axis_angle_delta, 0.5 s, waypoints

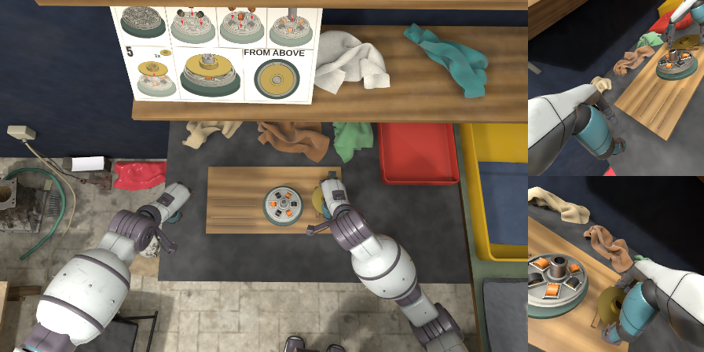R 631 168 40, 0 0 -100, 98 19 0, 88, tips 22 9 153, 30 117 157, 6 116 154. L 519 591 103, 0 0 -100, -97 25 0, 19, tips 22 -31 153, 23 -85 155, 9 -55 92. Base. Camera 369 321 1209, 25 5 -97, 19 -98 0

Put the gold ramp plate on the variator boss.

right position: -0.2 1.0 6.0; rotation: -0.17 0.23 -0.96 0.1; gripper: 7.3; thumb: 0.0 1.5 0.0; index: 0.0 -0.3 0.1; middle: 0.1 -1.1 -0.1
left position: -0.1 -0.1 -0.1; gripper: 1.8; thumb: 0.0 0.0 0.0; index: 0.0 0.0 0.0; middle: 0.0 0.0 -0.1
